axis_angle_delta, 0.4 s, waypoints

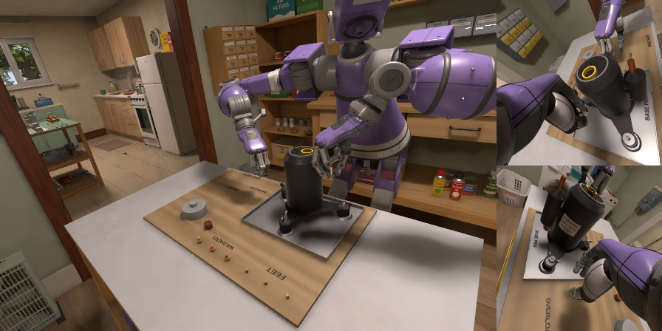R 410 -161 111, 0 0 -100, 50 87 0, 29, tips 15 25 125, 24 69 126, 7 69 126, -10 40 66. L 440 95 177, 1 0 -100, -62 79 0, 6, tips 15 -35 124, 24 -55 125, 5 -57 125, -11 -43 55. Base. Camera 954 337 454, -64 -65 -40, -67 73 -13

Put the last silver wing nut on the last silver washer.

right position: 0.0 0.0 0.0; rotation: -0.98 -0.15 0.14 0.1; gripper: 2.9; thumb: 0.0 0.0 0.0; index: 0.0 0.0 0.0; middle: 0.0 0.0 0.0; ring: 0.0 0.0 0.0
left position: -4.9 2.0 -3.3; rotation: -0.01 0.04 -1.00 17.2; gripper: 0.0; thumb: 0.2 -1.4 -0.5; index: -0.2 0.7 -0.3; middle: 0.0 0.6 -0.3; ring: 0.0 0.0 0.0
base: 0.0 0.0 0.0
